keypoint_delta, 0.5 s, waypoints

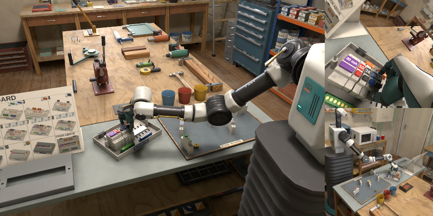R -172 741 1018, -1 100 -1, -71 0 70, 25, tips 14 18 124, 14 73 125, 7 45 62, -10 43 56, -22 42 50. Base. Camera 812, 0 53 85, 100 1 0

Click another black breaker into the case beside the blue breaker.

R502511501492499510513500489t501520496i503481496m500499501r500500500l500500500 B500500500
